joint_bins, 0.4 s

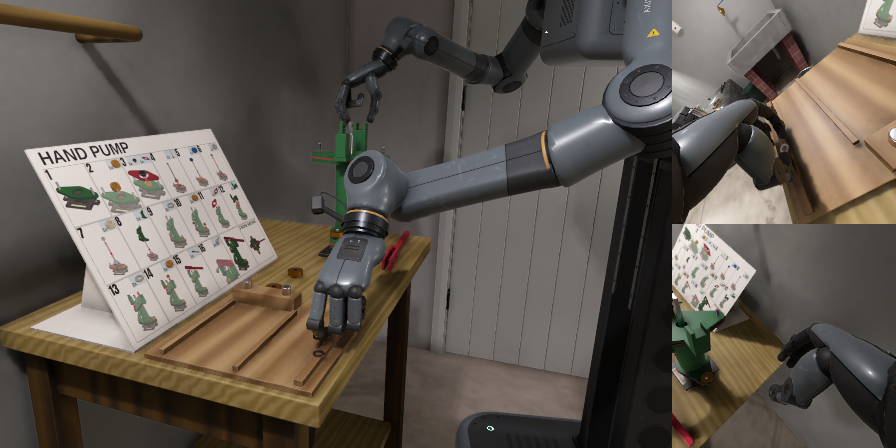R joints 8 55 -24 131 36 -70 47, 508 -192 265, -2 16 -99, 99 13 0, 38, tips 17 19 123, 26 74 125, 6 74 125, -13 40 66. L joints 4 38 -35 85 0 -81 113, 474 404 6, 0 0 -100, -22 -98 0, 10, tips 17 -28 107, 26 -65 109, 6 -44 75, -13 -40 67. Torso joints 751. Base. Camera 396 1016 326, 13 -96 -26, -99 -14 1

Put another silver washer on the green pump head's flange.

128 128 128 128 128 128 128 102 128 128 128 128 128 128 128 128 128 128 128 128 128 128 128 128 128 128 128 8 128 124 128 128 132 128 128 128 128 128 128 128 128 128 128 128
